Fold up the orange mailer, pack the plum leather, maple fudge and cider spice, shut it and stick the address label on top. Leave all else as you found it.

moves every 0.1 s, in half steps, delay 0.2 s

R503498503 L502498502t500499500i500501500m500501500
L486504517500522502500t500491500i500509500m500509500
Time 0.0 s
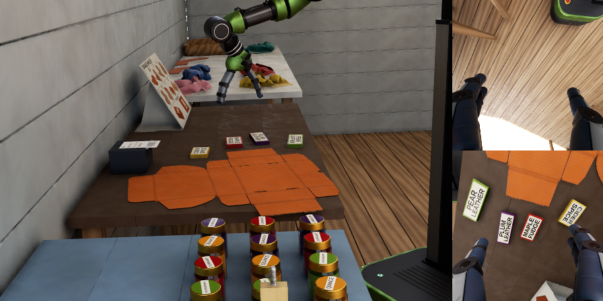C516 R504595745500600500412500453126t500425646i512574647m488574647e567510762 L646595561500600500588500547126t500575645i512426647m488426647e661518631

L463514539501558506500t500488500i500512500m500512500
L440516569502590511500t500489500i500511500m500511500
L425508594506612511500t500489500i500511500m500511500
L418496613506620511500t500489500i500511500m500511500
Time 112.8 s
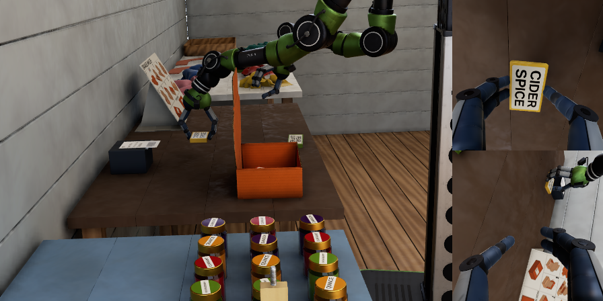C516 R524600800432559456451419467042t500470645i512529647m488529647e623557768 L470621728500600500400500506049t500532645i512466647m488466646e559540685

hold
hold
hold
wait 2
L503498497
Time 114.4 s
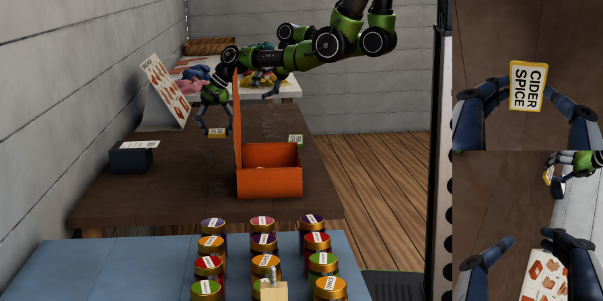C516 R524600800432559456451419467042t500470645i512529647m488529647e623557768 L487618727499600494400499499049t500532645i512466647m488466646e575549679

L647468408497460507500
L628464390501456504500
L610460372503452503500
L576460353505448503500
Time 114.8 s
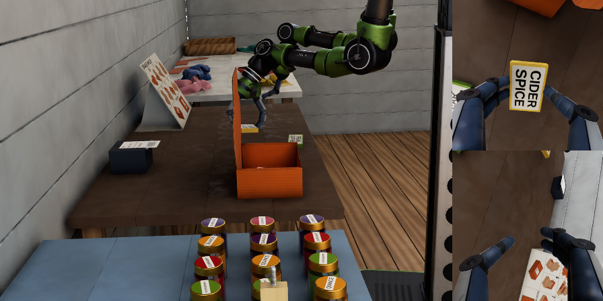C516 R524600800432559456451419467042t500470645i512529647m488529647e623557768 L511613717496599491402494481049t500532645i512466647m488466646e594556667

L546462339507444503500
L516470332507444503500
L497478328507442503500
L482490326509444502500
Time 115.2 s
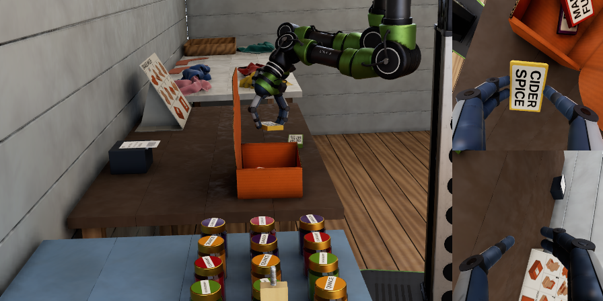C516 R524600800432559456451419467042t500470645i512529647m488529647e623557768 L525607697496600492410493457049t500532645i512466647m488466646e609557653

L471502326509446502500
L467512325511446504500
L465518334510450506500
L475516374507462504500
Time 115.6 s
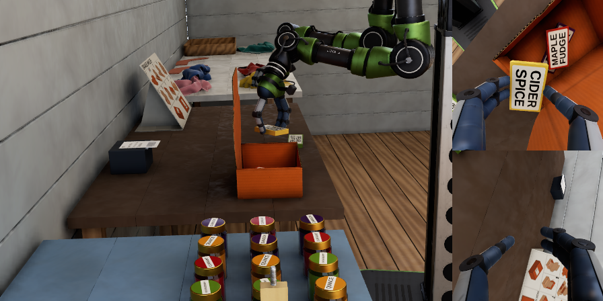C516 R524600800432559456451419467042t500470645i512529647m488529647e623557768 L524605672497600497426495433049t500532645i512466647m488466646e618557651

L484510424503476503500
L494504466
hold
hold
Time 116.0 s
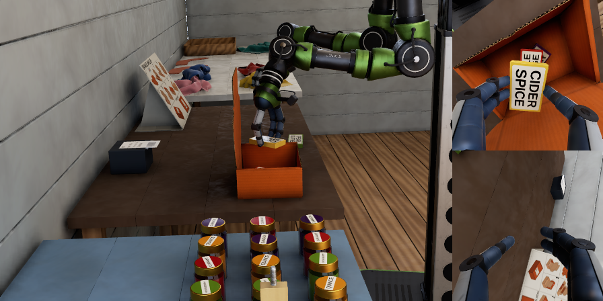C516 R524600800432559456451419467042t500470645i512529647m488529647e623557768 L520607651495600501443498418049t500532645i512466647m488466646e618557655

hold
hold
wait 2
L500500500
hold
